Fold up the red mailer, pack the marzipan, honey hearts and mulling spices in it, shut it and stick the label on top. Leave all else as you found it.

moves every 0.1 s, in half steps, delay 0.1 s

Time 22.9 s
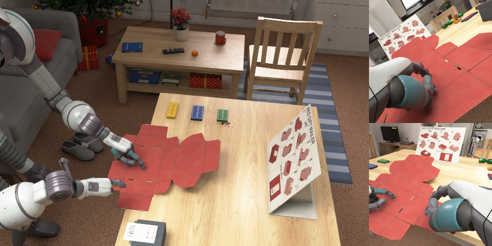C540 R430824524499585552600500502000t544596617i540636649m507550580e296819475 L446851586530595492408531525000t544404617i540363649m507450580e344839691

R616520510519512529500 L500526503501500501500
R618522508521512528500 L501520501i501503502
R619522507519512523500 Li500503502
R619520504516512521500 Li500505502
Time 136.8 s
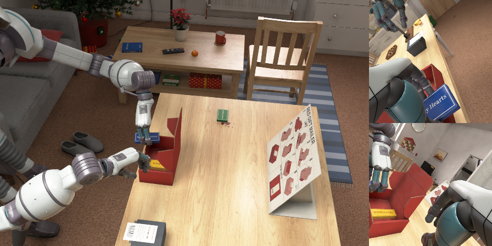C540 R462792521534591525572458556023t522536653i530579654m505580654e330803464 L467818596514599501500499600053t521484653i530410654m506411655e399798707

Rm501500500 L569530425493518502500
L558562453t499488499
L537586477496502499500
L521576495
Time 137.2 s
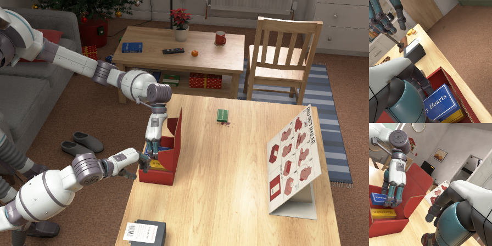C540 R463793521534591526572458556024t522536653i530580654m506581654e330803464 L479824580513599496515502599053t521484653i530410654m506410655e408797689

L514544499
L510526501
L506526500
L503518500
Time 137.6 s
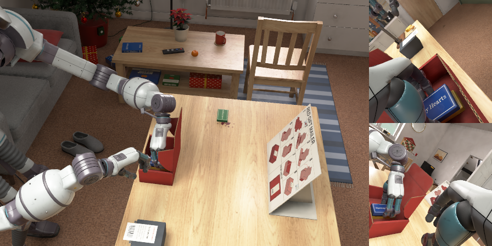C540 R463792521534591526572458556024t522536653i530580654m506581654e330803464 L482835579513599495515503599053t520484653i530410654m506410655e406800686

L500506500
hold
hold
hold
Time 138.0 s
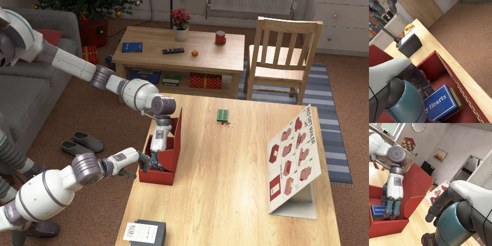C540 R462792521534591526572458556024t522536653i530580654m506581654e330803464 L483837579514599495515503599053t520483653i530410654m506410655e406801685

Lt502489499
hold
R501500499
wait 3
Lt501494500i500503500m500502500
Lt499500500i500501500m500501500
Lt500501500i500499500m500499500
Lt500501500
Li500499500m500499500
Lt500501500i500499500m500499500
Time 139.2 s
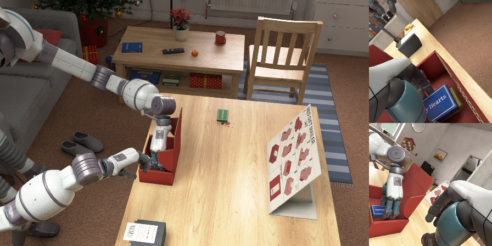C540 R463792521534591526572458556024t522536653i530580654m506581654e330803464 L483838579514599495515503599056t520485653i530409655m506409655e406801686

Lt500505500i500494500m500494500
Lt501508500i500488500m500487499
Lt501509500i500486500m500486499
Lt501505500m500489500
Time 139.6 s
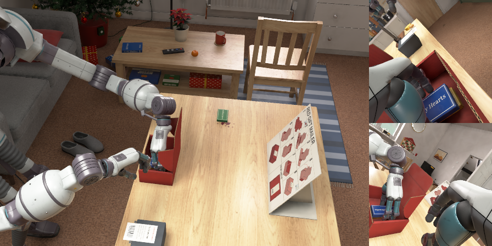C540 R463792521534591526572458556024t522536653i530580654m506581654e330803464 L483838579514599495515503599071t520491653i530400655m506400655e406801686

Lt501501500m500495500
Lt501499500
L500494500t500498500
L500484500t500498500
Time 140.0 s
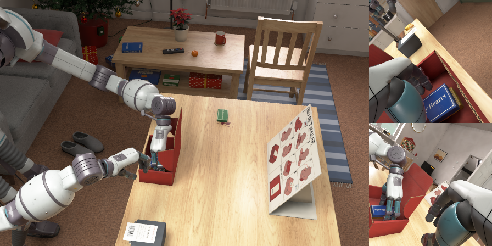C540 R463792521534591526572458556024t522536653i530580654m506581654e330803464 L483838579514599495515503599080t521493653i530393655m505392654e406801686

L494456503
L486420506
L465406520503498500500
L438424541506494500500e491482563
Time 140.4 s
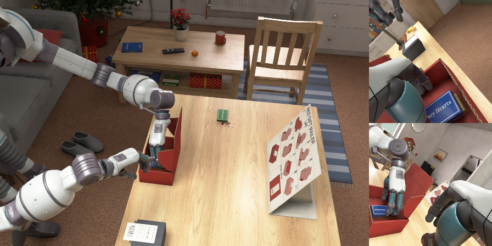C540 R463792521534591526572458556024t522536653i530580654m506581654e330803464 L481827580514599495514503599079t521492653i530393655m505392654e407799687

L425456567506486500500e468496590
L430478590504474501500
L451488602501464501500
L474494604500460503500
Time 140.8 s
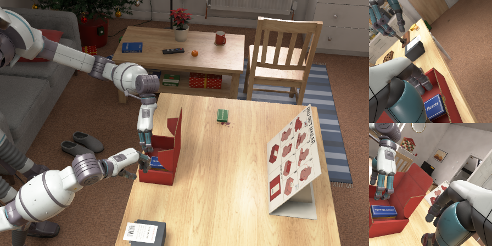C540 R463792521534590526571457556024t522536653i530580654m506581654e330803464 L467818594515599500501499600079t521492653i530393655m505392654e402797703

L495496599499458501500
L508498595500458503500
L515498593501458501500
L519496591501458501500
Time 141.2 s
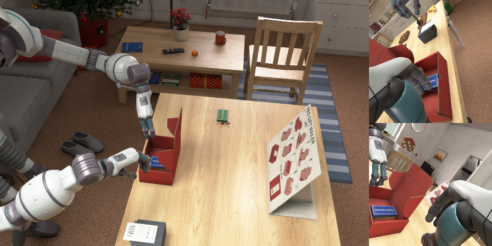C540 R463792521534591526571457556024t522536653i530580654m506581654e330803464 L466817614513599504473500596079t521492653i530393655m505392654e390797721

L520496590500458500500
L520498590500458500500
L540498583501460499500
L568502571501462499500
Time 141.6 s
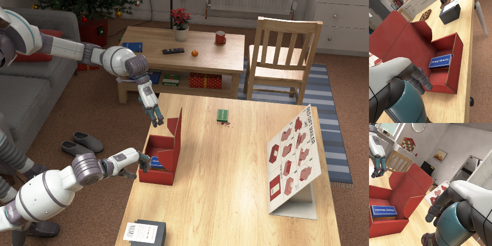C540 R463792521534591526571457556024t522536653i530580654m506581654e330803464 L470816632511599507446500584079t521492653i530393655m505392654e382794732

L596504556501464499500
L612506544501466499500
L616504537501468499500
L617506535500468497500
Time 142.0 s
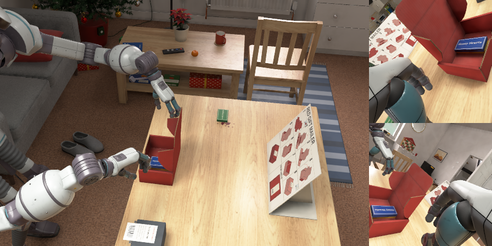C540 R463792521534591526572458556024t522536653i530580654m506581654e330803464 L489817644509599510427500568079t521492653i530393655m505392654e384794731

L617506535500468497500
R500500500 L617506535501468496500
L617504535501468496500
L617506535501470496500
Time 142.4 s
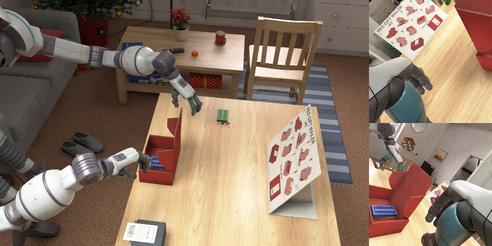C540 R463792521534591526572458556024t522536653i530580654m506581654e330803464 L512818652507599511414501550079t521492653i530393655m505392654e393793721

L617504535501470496500
L617504535501468496500
L617506535501468496500
L617508535501470496500
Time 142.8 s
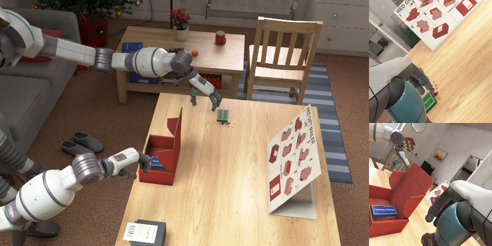C540 R463792521534591525572458556024t522536653i530580654m506581654e330803464 L535819660505599512405501530079t521492653i530393655m505392654e404790709

L603524541501474496500
L580552549501480496500
L547560544
L521536525503496497500
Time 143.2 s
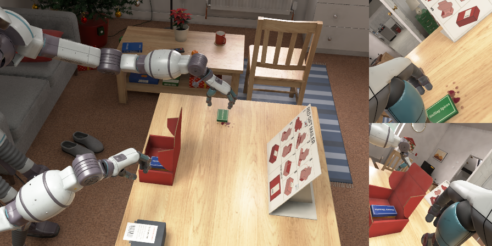C540 R463793521534591526572458556024t522536653i530580654m506581654e330803464 L553826669504599513401502514079t521492653i530393655m505392654e415783696

hold
hold
hold
L501502499
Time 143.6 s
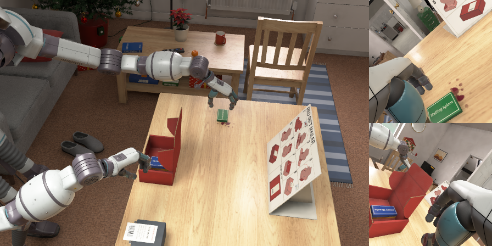C540 R463792521534591526572458556024t522536653i530580654m506581654e330803464 L555828671505599514401503513079t521492653i530393655m505392654e416782694

hold
L506520500
L517548499
L520568499e512496470
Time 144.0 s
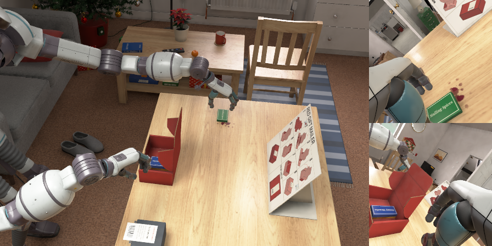C540 R463792521534591526572458556024t522536653i530580654m506581654e330803464 L555830671505599514401503513079t521492653i530393655m505392654e416783694

L514560499
L506544500
L500532500
L499520501
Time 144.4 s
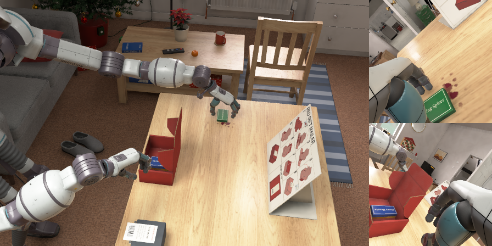C540 R463793521534591526572458556024t522536653i530580654m506581654e330803464 L558842671504599514401503513079t521492653i530393655m505392654e418782688

hold
hold
hold
hold
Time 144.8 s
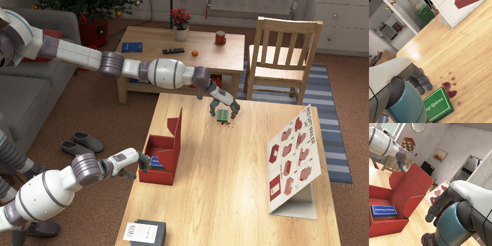C540 R462792521534591526572458556024t522536653i530580654m506581654e330803464 L558842670504599514401502513079t521492653i530393655m505392654e418782687

L499506501t501497500i500502500m500502500
L500502500t501494500i500505500m500505500
L501502501
L501502501t501494500i500505500m500505500
Lt500494500i500505500m500505500
